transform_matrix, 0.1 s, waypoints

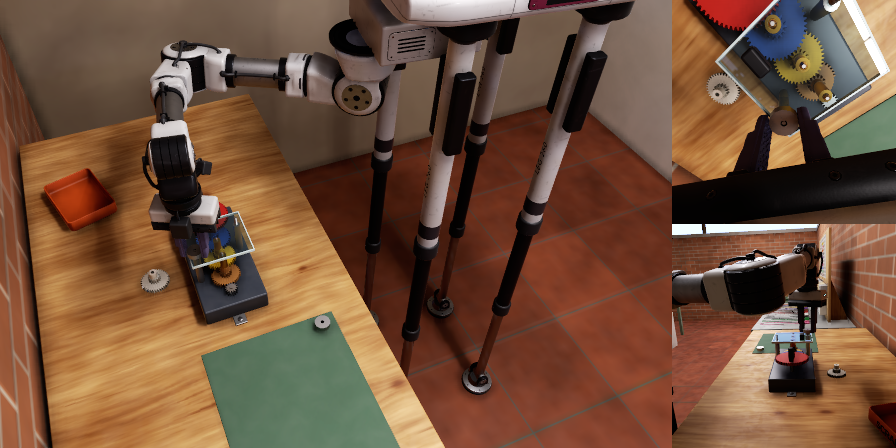R 628 220 982, 0 0 -100, -94 33 0, 29. Base. Camera 592 1016 1850, -20 -66 -73, -96 28 1
matrix: -0.332 -0.943 -0.001 0.628 -0.943 0.332 0.002 0.220 -0.001 0.001 -1.000 0.982; gripper: 0.029
base: 0.000 0.000 0.000

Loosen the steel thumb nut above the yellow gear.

matrix: -0.340 -0.940 0.008 0.628 -0.940 0.340 0.000 0.220 -0.002 -0.007 -1.000 0.982; gripper: 0.038
